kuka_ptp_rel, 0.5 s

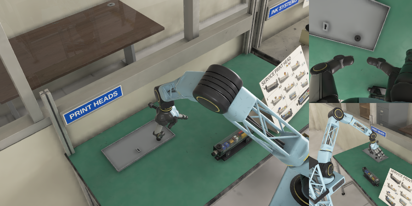R joints -25 43 -39 103 37 42 63, 750 -54 95, 9 -5 -99, -10 -99 4, 33, tips 0 -29 157, 30 124 157, 0 27 160, -30 125 157. Torso joints 479. Base. Camera 107 789 1279, 47 -56 -68, -81 -57 -8

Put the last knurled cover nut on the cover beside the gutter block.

PTP_REL {A1 6.01, A2 6.93, A3 6.52, A4 -11.85, A5 -5.97, A6 6.67, A7 13.41}
GRIP(33.6)
